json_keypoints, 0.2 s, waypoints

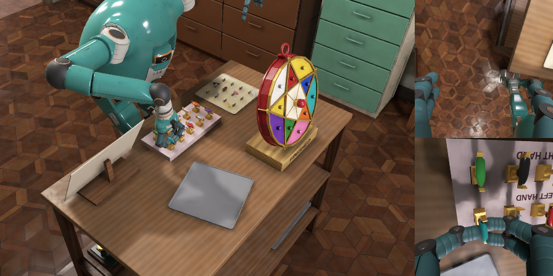R 428 -372 53, 3 17 -99, 15 97 17, 4, tips 0 -12 129, 12 9 130, -12 9 131. L 362 379 211, 1 0 -100, 0 -100 0, 126, tips 0 75 145, 12 -74 147, -12 -74 147. Base. Camera 1063 -1255 1090, -35 64 -68, 87 50 2
{"right": {"points": [425.2, -392.2, 171.3, 426.6, -383.4, 51.0, 430.1, -360.4, 55.1], "thumb": [0.0, -11.5, 129.0], "index": [11.5, 9.5, 130.0], "middle": [-11.5, 8.8, 130.7]}, "left": {"points": [360.5, 378.9, 330.8, 361.6, 305.7, 210.9, 361.6, 451.8, 210.7], "thumb": [0.0, 75.1, 145.4], "index": [11.5, -74.1, 146.5], "middle": [-11.5, -74.1, 146.5]}, "base": [0.0, 0.0, 0.000]}

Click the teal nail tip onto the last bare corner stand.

{"right": {"points": [427.7, -392.3, 172.6, 429.2, -382.4, 52.6, 432.2, -362.9, 55.9], "thumb": [0.0, -5.7, 126.0], "index": [11.5, 6.1, 129.0], "middle": [-11.5, 3.9, 127.6]}, "left": {"points": [362.2, 377.9, 331.0, 362.2, 304.8, 210.9, 362.2, 450.9, 211.0]}, "base": [0.3, -0.3, 0.000]}
